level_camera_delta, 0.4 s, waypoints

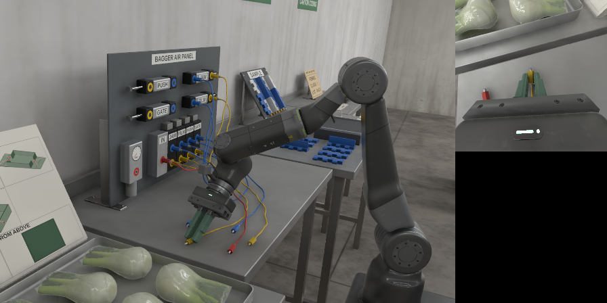R -52 521 984, -43 71 -57, -80 0 60, 12. Base. Camera 538, 2 29 96, 100 -6 0

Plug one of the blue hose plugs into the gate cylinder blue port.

R501500500500500500515 B500500500
